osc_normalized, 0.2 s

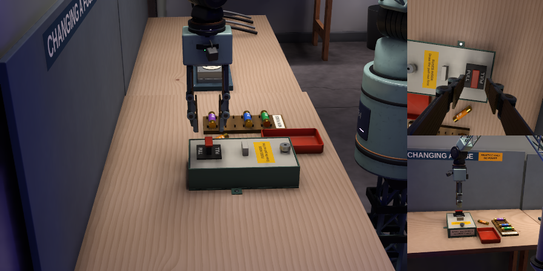R 678 461 155, 0 0 -100, 100 0 0, 52. Camera 703 1812 756, -1 -90 -43, -100 2 -2

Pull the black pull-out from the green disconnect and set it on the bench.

[0.000, 0.001, -0.049, 0.000, 0.000, 0.000, 0.41]
